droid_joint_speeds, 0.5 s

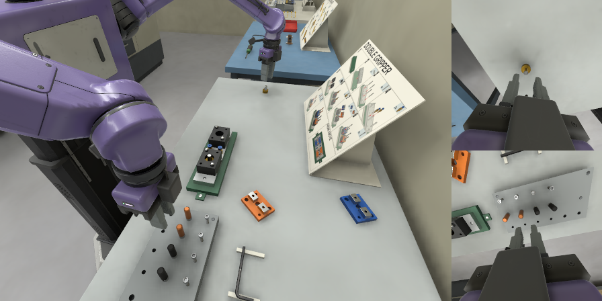R joints 150 36 19 119 -38 -61 57, 439 -246 122, 0 0 -100, -1 -100 0, 19. L joints 130 46 8 71 -22 -71 -17, 537 517 78, -1 0 -100, -47 -88 1, 32. Torso joints 771. Base. Camera 606 -409 471, -20 71 -68, 96 27 0

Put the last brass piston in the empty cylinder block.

[0.00, 0.00, 0.00, 0.00, 0.00, 0.00, 0.00, 0.80, -0.04, 0.00, 0.01, -0.01, 0.00, 0.03, -0.02, 0.66, 0.000, 0.000, 0.000, 0.000]
